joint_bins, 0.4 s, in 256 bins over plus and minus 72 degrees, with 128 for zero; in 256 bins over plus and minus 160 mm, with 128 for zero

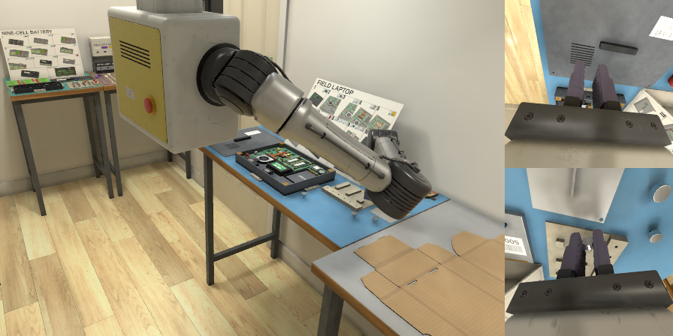R joints 45 44 -61 96 59 -89 115, 505 -264 43, 0 0 -100, -94 -33 0, 14. L joints 97 68 -122 111 83 -65 -51, 438 392 125, 0 0 -100, 100 -8 0, 15. Torso joints 376. Base. Camera -433 -840 624, 57 70 -44, 79 -62 3

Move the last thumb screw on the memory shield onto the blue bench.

128 134 117 148 127 130 88 1 128 128 128 128 128 128 128 41 128 128 128 128
